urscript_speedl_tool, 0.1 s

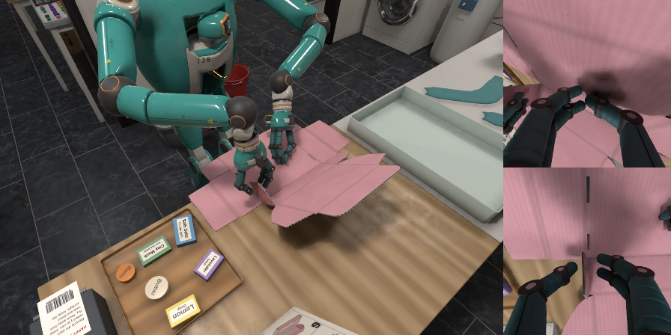R 1 615 474, 14 99 -8, 77 -5 64, 27, tips 0 -23 145, 12 22 147, -12 22 147. L 90 661 618, 3 73 -68, 70 47 54, 1, tips 0 6 143, 12 -15 150, -12 -9 146. Base. Camera 1480, -1 75 66, 100 2 0

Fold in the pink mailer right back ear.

speedl(in_tool([0.000, 0.000, 0.000, 0.00, 0.00, 0.00]), a=5) # right
rq_move(216) # right
set_thumb([0.000, 0.022, 0.000]) # right
set_index([0.000, -0.019, 0.000]) # right
set_middle([0.000, -0.019, 0.000]) # right
speedl(in_tool([0.000, 0.000, 0.000, 0.00, 0.00, 0.00]), a=5) # left
rq_move(224) # left
set_thumb([0.000, 0.011, 0.000]) # left
set_index([0.000, 0.024, -0.013]) # left
set_middle([0.000, 0.000, 0.000]) # left
set_base([0.000, 0.000, 0.00])
